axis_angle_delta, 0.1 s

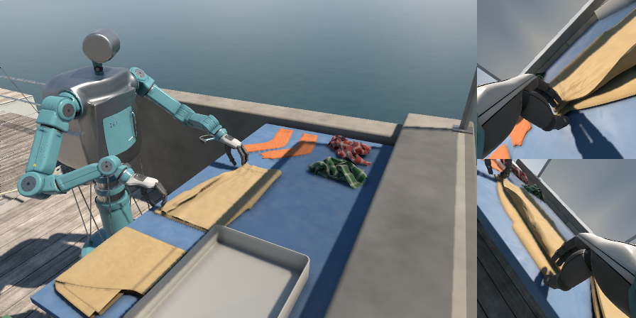R 507 -277 31, 30 5 -95, 94 15 30, 32, tips 15 23 124, 21 70 125, 4 70 125. L 681 122 31, 30 -5 -95, -94 14 -30, 32, tips 15 -23 125, 21 -70 125, 4 -70 125. Base. Camera 1195 -1152 752, -33 83 -46, 93 36 -3

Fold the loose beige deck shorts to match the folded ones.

right position: -1.2 0.2 0.3; rotation: -0.24 0.97 0.04 1.3; gripper: 3.2; thumb: 0.0 0.0 0.0; index: 0.0 0.1 0.0; middle: 0.0 0.0 0.0
left position: -1.4 0.2 0.3; rotation: -0.02 1.00 0.05 1.3; gripper: 3.2; index: 0.0 0.0 0.0; middle: 0.0 0.0 0.0
base: 0.0 0.0 0.0
